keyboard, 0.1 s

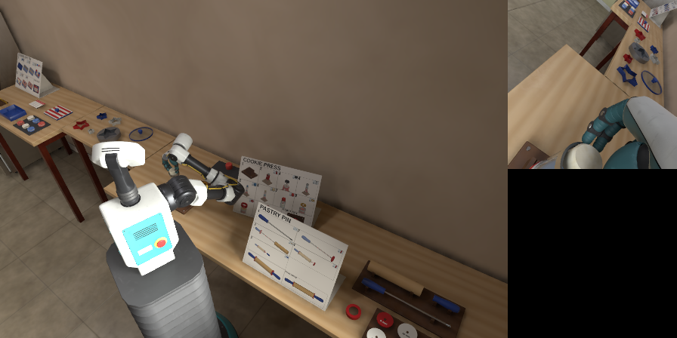R -478 1138 1384, -1 100 0, -83 -1 56, 32, tips 14 22 124, 24 70 125, 6 69 125, -10 43 56, -22 42 51. Base. Camera 1380, -4 64 77, 100 6 0

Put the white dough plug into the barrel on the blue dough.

> z27 thumb 1 -3 -1 index 0 -2 0 middle 0 2 0 ring 0 -1 4 little 1 -1 4
